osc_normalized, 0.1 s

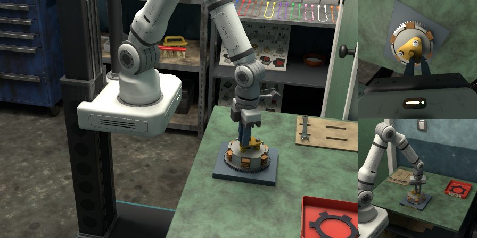R 452 -187 109, 0 1 -100, 51 -86 -1, 16. Base. Camera 555 -1464 890, -20 85 -49, 97 24 1

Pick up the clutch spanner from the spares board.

[0.002, 0.007, 0.040, -0.001, 0.001, 0.019, 0.45, 0.000, 0.000, 0.000]
